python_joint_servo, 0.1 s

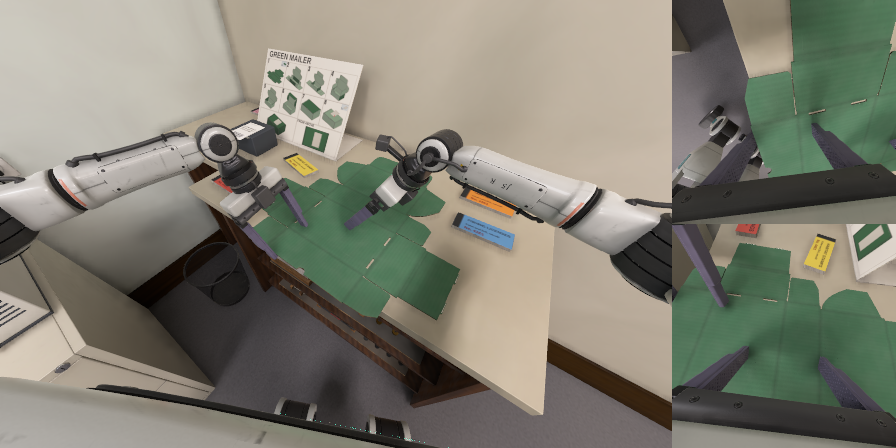R joints 77 23 -82 77 -98 61 -8, 595 0 19, 25 44 -86, 87 -49 0, 128. L joints 73 51 -76 96 95 -78 -78, 477 183 11, -2 -35 -94, 86 -48 16, 100. Torso joints 279. Base. Camera 147 12 447, 67 10 -74, 15 -99 0
right.servo_j([1.350, 0.398, -1.424, 1.347, -1.710, 1.057, -0.143])
right.gripper.move(0.128)
left.servo_j([1.279, 0.885, -1.333, 1.680, 1.663, -1.366, -1.362])
left.gripper.move(0.100)
torso.move(0.279)
base.move(0.000, 0.000, 0.000)

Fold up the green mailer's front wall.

right.servo_j([1.344, 0.394, -1.431, 1.339, -1.714, 1.055, -0.150])
left.servo_j([1.310, 0.870, -1.316, 1.670, 1.678, -1.400, -1.348])
